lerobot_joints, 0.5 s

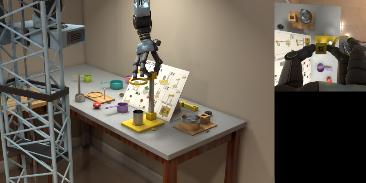R joints 58 47 28 127 -85 43 -114, 420 -364 286, -19 -34 -92, -92 40 5, 28, tips 0 -25 174, 30 94 177, 0 27 177, -30 95 177. Torso joints 772. Base. Camera -1373 -1223 851, 84 44 -32, 47 -88 1
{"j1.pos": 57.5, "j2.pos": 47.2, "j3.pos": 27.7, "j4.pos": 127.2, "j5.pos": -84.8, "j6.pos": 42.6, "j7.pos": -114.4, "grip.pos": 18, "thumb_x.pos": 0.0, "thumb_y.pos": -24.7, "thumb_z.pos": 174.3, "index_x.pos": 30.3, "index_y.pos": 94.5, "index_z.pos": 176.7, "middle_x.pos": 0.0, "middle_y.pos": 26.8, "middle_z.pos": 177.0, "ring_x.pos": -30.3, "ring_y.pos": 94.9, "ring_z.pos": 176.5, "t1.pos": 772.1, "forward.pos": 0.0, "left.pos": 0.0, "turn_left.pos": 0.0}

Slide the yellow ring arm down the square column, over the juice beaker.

{"j1.pos": 57.5, "j2.pos": 47.3, "j3.pos": 27.8, "j4.pos": 126.7, "j5.pos": -84.2, "j6.pos": 42.8, "j7.pos": -115.0, "grip.pos": 9, "thumb_x.pos": 0.0, "thumb_y.pos": 12.3, "thumb_z.pos": 154.4, "index_x.pos": 30.3, "index_y.pos": 94.4, "index_z.pos": 176.8, "middle_x.pos": 0.0, "middle_y.pos": -33.2, "middle_z.pos": 137.0, "ring_x.pos": -30.3, "ring_y.pos": 94.8, "ring_z.pos": 176.6, "t1.pos": 772.2, "forward.pos": 0.0, "left.pos": 0.0, "turn_left.pos": 0.0}
